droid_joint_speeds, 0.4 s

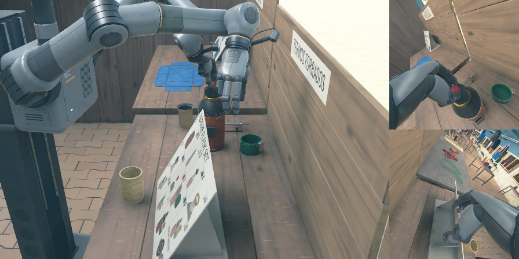R joints 125 31 -116 64 117 -108 144, 639 -140 347, 4 2 -100, -22 -97 -3, 64, tips 16 7 123, 27 87 125, 6 87 125, -13 41 66. L joints 131 66 -123 107 -89 89 -40, 523 225 260, 20 -1 -98, -12 -99 -2, 11, tips 16 -33 123, 25 -61 125, 6 -60 124, -14 -43 56. Torso joints 584. Base. Camera 696 -1082 750, -16 88 -46, 98 17 -1

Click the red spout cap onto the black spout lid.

[0.00, 0.00, 0.00, 0.00, 0.00, 0.00, 0.00, 0.34, 0.000, 0.000, 0.000, 0.000, 0.000, 0.000, 0.000, 0.000, 0.000, 0.000, 0.000, 0.000, -0.01, 0.00, 0.00, -0.01, 0.00, 0.00, 0.00, 1.00, 0.000, 0.000, 0.000, 0.000, 0.000, 0.000, 0.000, 0.000, 0.000, 0.000, 0.000, 0.000, 0.001, 0.000, 0.000, 0.000]
